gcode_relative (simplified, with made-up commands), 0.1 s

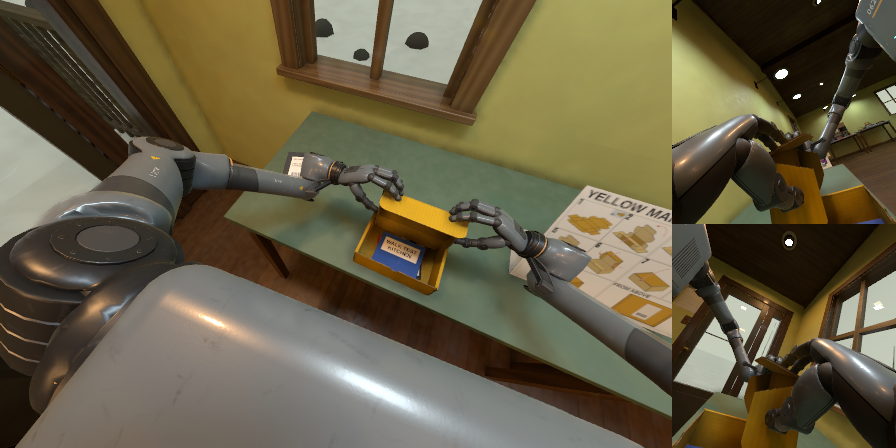R 461 -161 204, -6 86 -51, 26 51 82, 63, tips 17 12 124, 28 90 124, 6 93 124, -16 86 121. L 478 29 205, -21 -83 -51, -16 55 -82, 66, tips 17 -9 124, 28 -90 125, 6 -92 125, -16 -87 121. Base. Head 21 60. Camera 112 24 686, 46 18 -87, 36 -93 0

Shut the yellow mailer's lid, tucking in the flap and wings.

T1 G91 G1 X-1.9 Y0.5 Z-0.4 A-0.3 B-0.7 C0.0 S46.9
T2 G91 G1 X-1.7 Y0.4 Z-0.8 A0.0 B-0.8 C0.1 S50.3
